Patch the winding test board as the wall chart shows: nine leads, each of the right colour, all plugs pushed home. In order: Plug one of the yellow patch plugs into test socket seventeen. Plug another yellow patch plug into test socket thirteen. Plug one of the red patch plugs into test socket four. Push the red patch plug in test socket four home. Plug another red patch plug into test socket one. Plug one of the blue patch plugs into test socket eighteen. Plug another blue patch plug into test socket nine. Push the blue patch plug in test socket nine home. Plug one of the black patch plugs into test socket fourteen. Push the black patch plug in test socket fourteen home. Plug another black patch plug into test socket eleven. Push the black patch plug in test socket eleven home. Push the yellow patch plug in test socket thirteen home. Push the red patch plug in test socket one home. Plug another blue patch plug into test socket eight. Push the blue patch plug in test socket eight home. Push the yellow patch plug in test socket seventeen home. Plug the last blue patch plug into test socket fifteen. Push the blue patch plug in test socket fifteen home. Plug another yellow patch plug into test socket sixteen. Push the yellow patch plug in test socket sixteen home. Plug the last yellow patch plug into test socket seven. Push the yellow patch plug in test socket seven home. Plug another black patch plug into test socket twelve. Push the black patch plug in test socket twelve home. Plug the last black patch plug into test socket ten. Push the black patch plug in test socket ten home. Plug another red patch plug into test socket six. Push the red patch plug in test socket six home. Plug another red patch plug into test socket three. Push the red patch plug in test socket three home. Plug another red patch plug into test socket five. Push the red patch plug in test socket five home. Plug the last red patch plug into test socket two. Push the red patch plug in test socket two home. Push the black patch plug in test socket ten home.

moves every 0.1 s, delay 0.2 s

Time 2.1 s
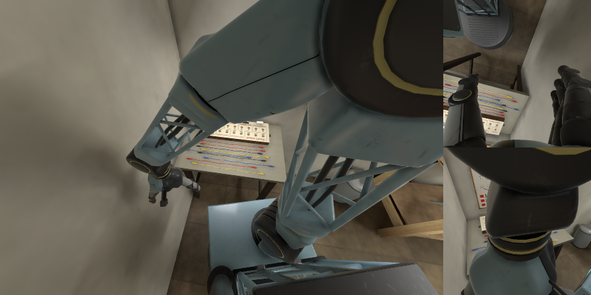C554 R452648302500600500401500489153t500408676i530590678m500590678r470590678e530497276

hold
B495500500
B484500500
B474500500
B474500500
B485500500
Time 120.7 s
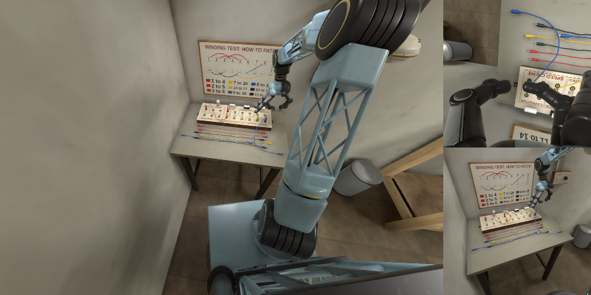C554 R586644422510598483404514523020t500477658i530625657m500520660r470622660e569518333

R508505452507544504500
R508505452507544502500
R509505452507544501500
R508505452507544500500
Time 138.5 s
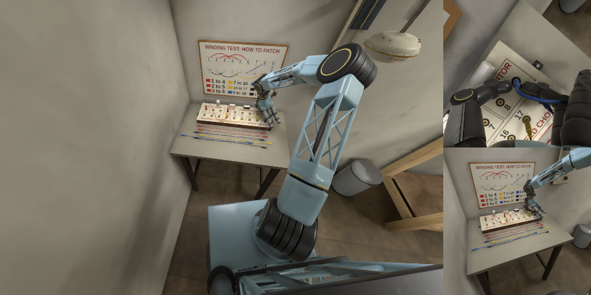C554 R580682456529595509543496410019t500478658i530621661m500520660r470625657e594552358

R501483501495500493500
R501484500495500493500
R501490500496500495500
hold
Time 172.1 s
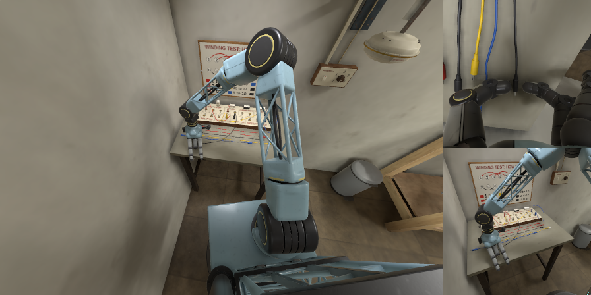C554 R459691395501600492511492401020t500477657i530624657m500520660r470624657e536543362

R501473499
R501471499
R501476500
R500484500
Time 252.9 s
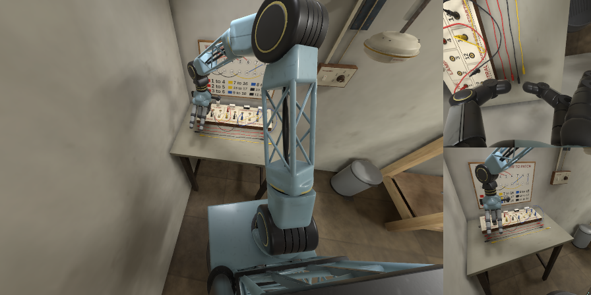C554 R470658415500600494469495405020t500477658i530625657m500520660r470625657e533525345

R498540498
R501527499
R501513500
R500504500
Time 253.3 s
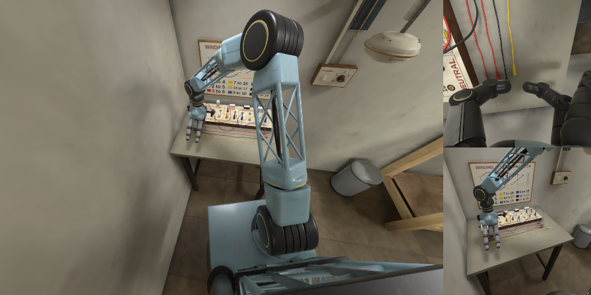C554 R467675413499600492471492405020t500477658i530625657m500520660r470625657e530533353

hold
hold
R500511500t500502500m500498500
R501522500t500501500r500499501
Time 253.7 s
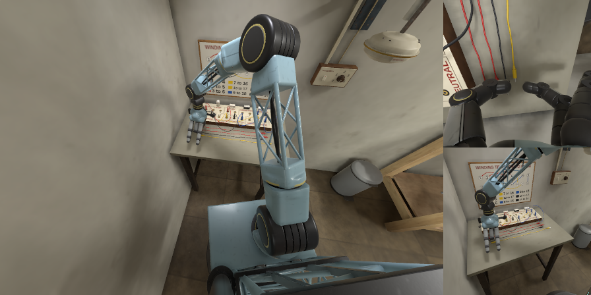C554 R467676413498600493471492405020t500477658i530625657m500520660r470625657e530534353

R501530501t500503499i500497502m500495498r500496504
R501532501500501500500t500500501i500499500m500499500r500500499e491515512
R500529500t500502499i500499500m500497498r500499501e491514510
R500522500t500501500i500503498m500501501r500502498
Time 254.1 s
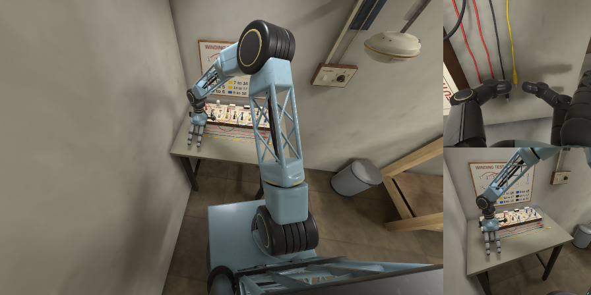C554 R467688414498600492471492405015t500479657i530622659m500517659r470622659e527540358

R501511500
R500507498t500499503r500501499
Rt500498504
Rm500502501
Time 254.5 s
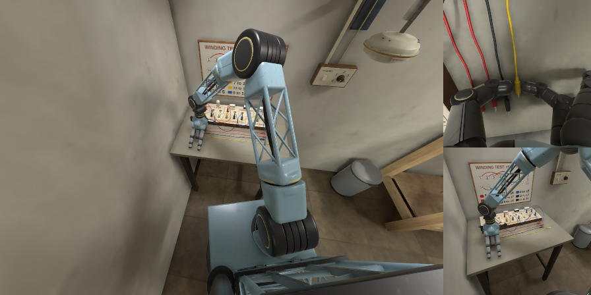C554 R467692415498600493470493405013t500481655i530625656m500517659r470624657e526542360

Rt500497505
R500503497
R500496497t500496506m500502502
R500495498m500501501
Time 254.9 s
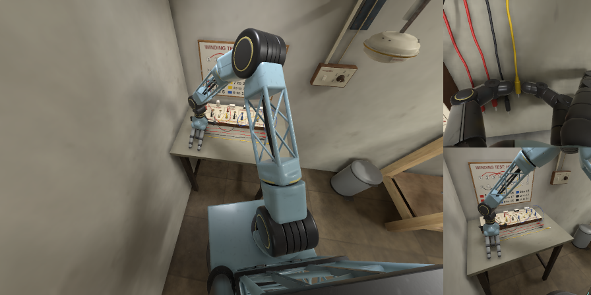C554 R467692414498600494470494405014t500481656i530625657m500518659r470625657e526541359

hold
R500499497m500499499
R498500492
R497500488t500500499
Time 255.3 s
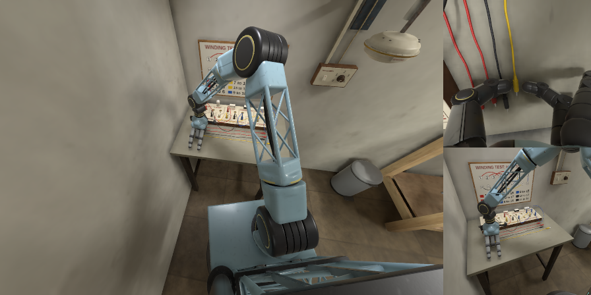C554 R467690413498600493470493405019t500478661i530625657m500519661r470625657e526540358

R497501487t500501499
R499501490t500501498
Rt500502498
R500504499
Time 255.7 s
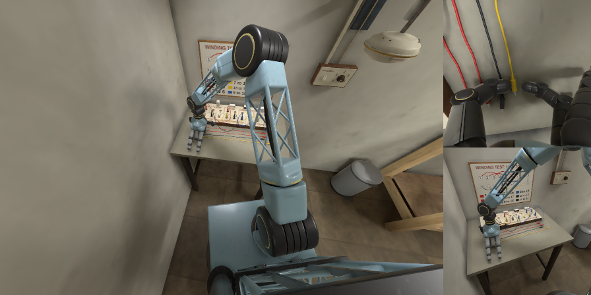C554 R466690409498600493470493405018t500477660i530625657m500519660r470625657e526539357

R500510500
R500510500t500501499
hold
R499507498t500499502
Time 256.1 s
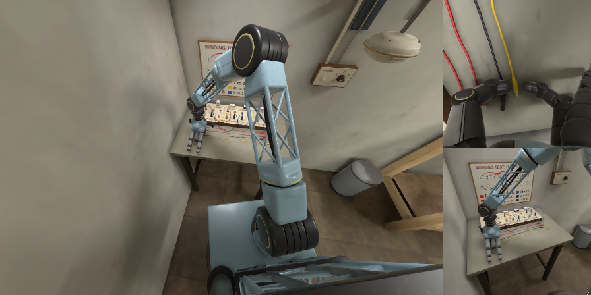C554 R466692409498600493470493405015t500480656i530625657m500519660r470625657e525539358

R499507498t500498502
Rt500500502i500498502m500497499r500497503
Rt500503500i500495504m500491496r500493506
R499506498t500508498i500492506m500484492
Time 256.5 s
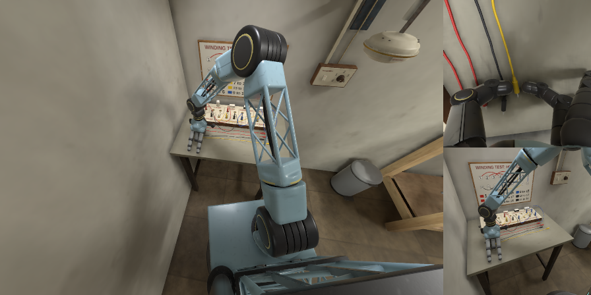C554 R466692409498600494470494405015t500480655i530625657m500518659r470624657e525539358

R499505497t500512496i500493506m500480489r500492506
Rt500512497i500492506m500485492r500492506
Rt500512496i500492506m500484491r500492506
Rt500512496i500492506r500492505
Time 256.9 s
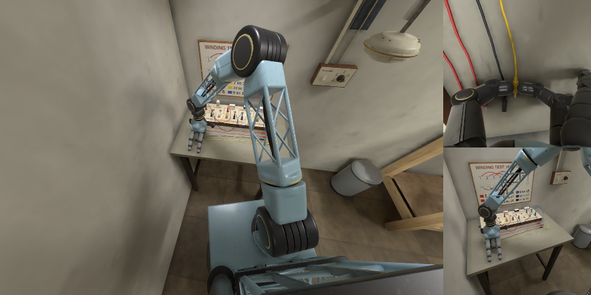C554 R466692409498600494470493405004t500483654i530618663m500510656r470616664e525539357

R500505498t500513495i500492505m500482490r500492505
Ri500492505r500492505
R500501498i500494504r500492505
R499492498t500513494i500492505m500481488r500492505
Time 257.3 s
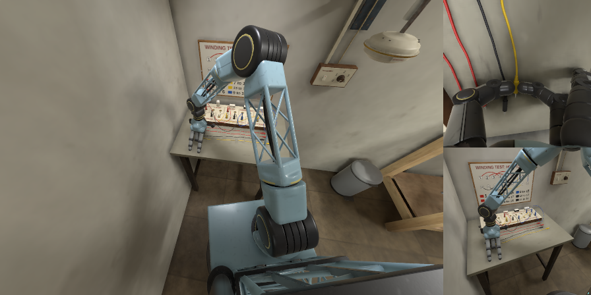C554 R466692409498600492470492405003t500484655i530611668m500510658r470610668e526540358

R494486491t500513494m500480488r500492505
R483485475t500513493i500496502m500479487r500493504
R473488460i500498501
R466491452t500513493i500498501
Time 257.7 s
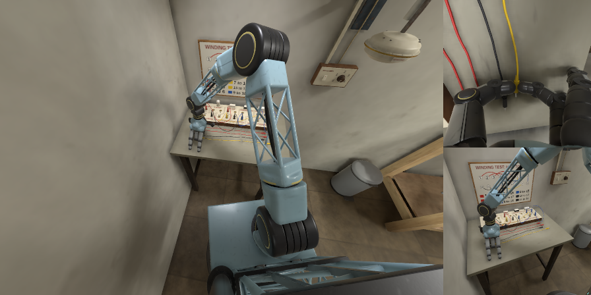C554 R464688405498600492470492405003t500485656i530603673m500511659r470602673e524536354

R464492447
R463492446
R465492447500501500500i500498501r500499500
R470492450499503499500e477488475
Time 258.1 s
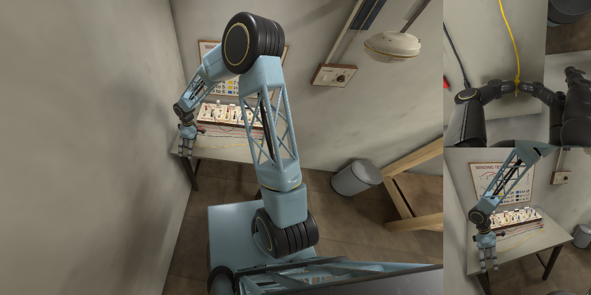C554 R449684384498600493470493405002t500486657i530601674m500511660r470599675e515529344

R489493469496509498500
R522493504492519496500i500498500r500497501
R551494532489527495500
R560495542488530496500i500498501
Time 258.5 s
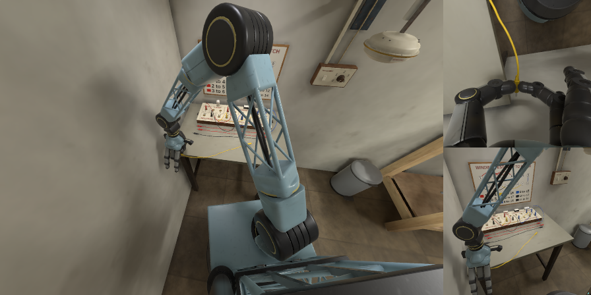C554 R441681368500600490460491409002t500486657i530599675m500511660r470598675e511525338

R559495541487530497500i500497501
R559495541487529499500
R560495541487528500500
R559495540487528502500
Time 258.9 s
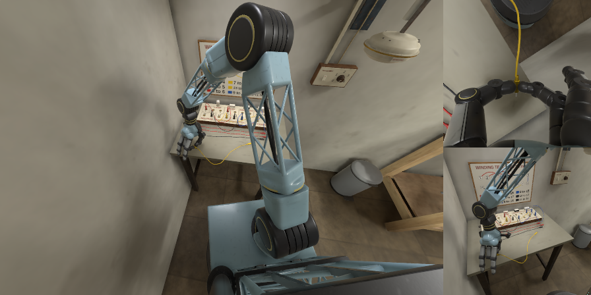C554 R466678384497596473425480437002t500486657i530596676m500511660r470595676e528528347

R558495540488528503500e542513518
R559495540488528504500e543514516
R557497539489527505500e544517516
R553500540491524505500
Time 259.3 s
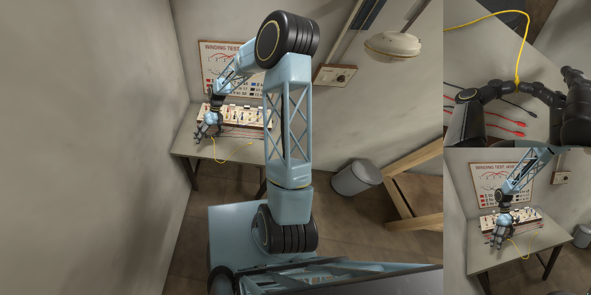C554 R490675401480590461407470478002t500486657i530595676m500511660r470595676e546534355

R542506538494518503500
R524515534497510500500
R510521528498504497500
R504519522499501496500
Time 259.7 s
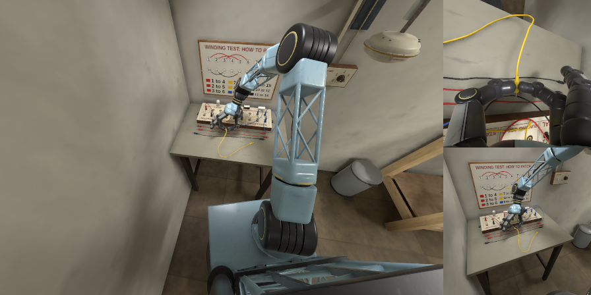C554 R511677420462583460408464513002t500486657i530595676m500511660r470595676e559543363

R501513514t500514492m500478486
R500506506
R501501501501500499500
hold
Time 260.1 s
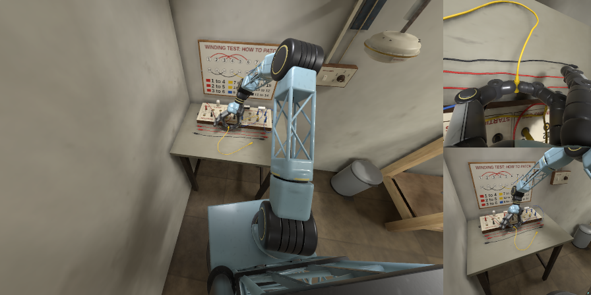C554 R512683426464584459407467514002t500486657i530595676m500511660r470595676e557550368

R500500500
hold
hold
hold
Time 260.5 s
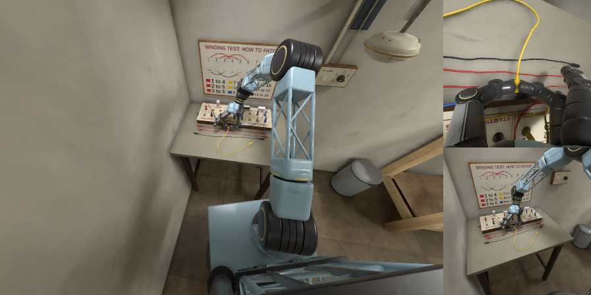C554 R512683426465584459406468514002t500486657i530595676m500511660r470595676e557550368

hold
hold
hold
Ri500509496m500477485r500511495
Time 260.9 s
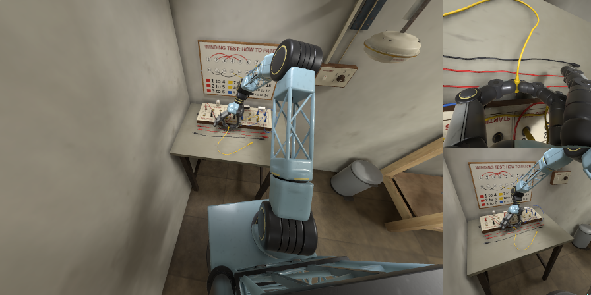C554 R512683426465585460406468514002t500486657i530595676m500511660r470595676e557550368

Ri500514493r500514492
Ri500514492r500514492
Ri500513491r500513491
Ri500513491r500513491
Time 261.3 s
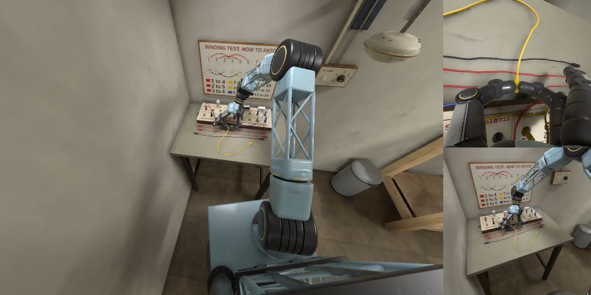C554 R512683426465585460406468514002t500486657i530605671m500511660r470605671e557550368

Ri500512491r500513490
Ri500509494r500510492
Ri500507494r500507494
hold
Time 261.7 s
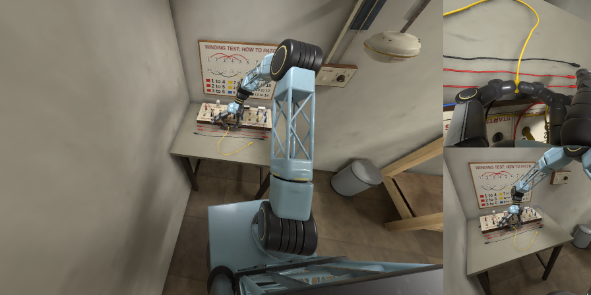C554 R512683426465585460406468514002t500486657i530621660m500511660r470622659e557550368

hold
R501500507
R502499513501500500500
R504496513502501502500
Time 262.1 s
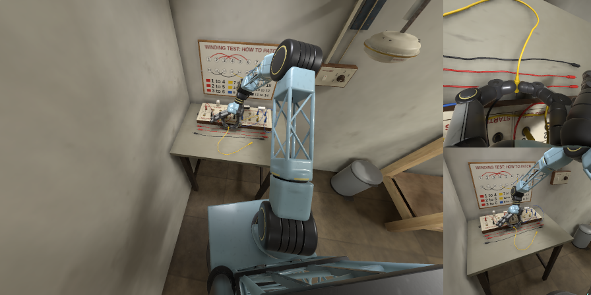C554 R512683427465585460406468514002t500486657i530625656m500511660r470625656e557551368

R504492509504501503500
R505491509508503503500
R504493510511504502500
R504494508513505501500
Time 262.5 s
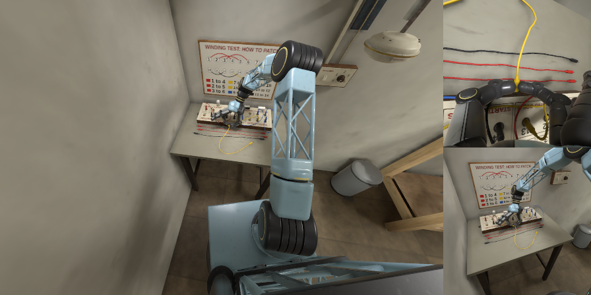C554 R514681431462586465408464514003t500485658i530625656m500511661r470625656e560549367

R502495504513505500500i500501499r500501499
R501496502514505499500
R501497502514506499500r500501499
R501497501513506499500
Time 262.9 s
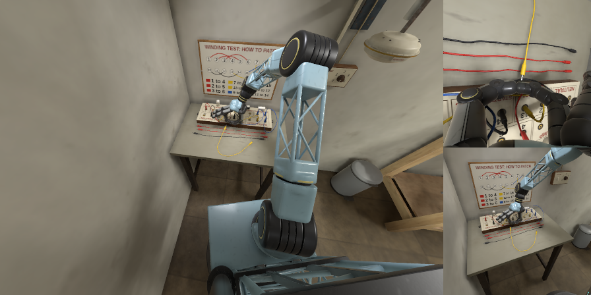C554 R514680434460590482409462514000t500489656i530625656m500506657r470625656e562540360

R501497501511504498500
R500499500507502499500
R500500500
hold
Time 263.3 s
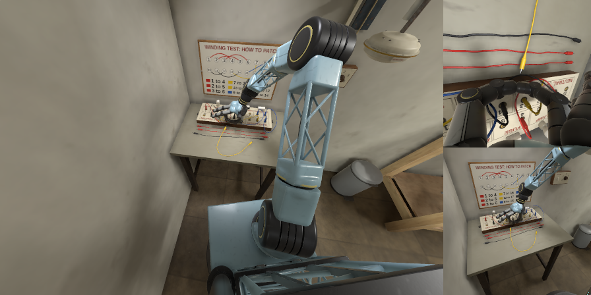C554 R515679435461592501409462513000t500489656i530626655m500506657r470626655e563534354

hold
hold
R499492493t500497502i500499502m500504502r500499501
R497484485500501499500t500494502m500510503
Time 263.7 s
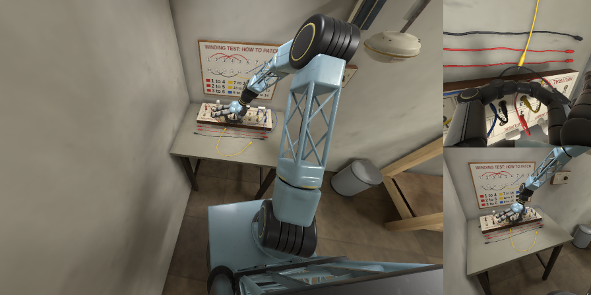C554 R515679435461592502409461513000t500489656i530626655m500506657r470626655e563533353

R491479476500501495500t500491502m500513502
R484480471499501491500t500491501m500511502
R477490473499501487500
R475501478499502484500t500496500m500503500e454489488
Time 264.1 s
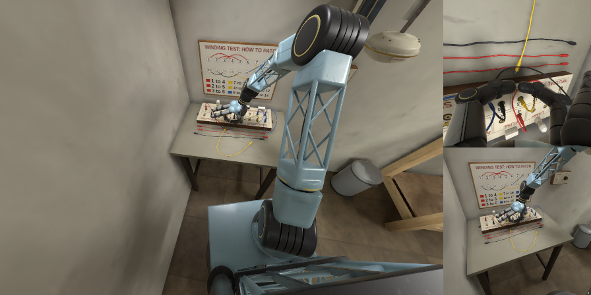C554 R512672428465594503407465514010t500483658i530625657m500516660r470625656e556524344

R475508483498502483500e457496495
R481511487499502486500e463501500
R487513492500501490500e471504502
R494510496
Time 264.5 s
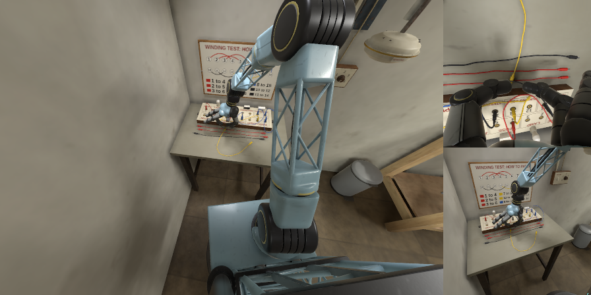C554 R503673419486599502403486517019t500478658i530625657m500520660r470625656e539521341

hold
hold
hold
R499511500t500502500m500498500
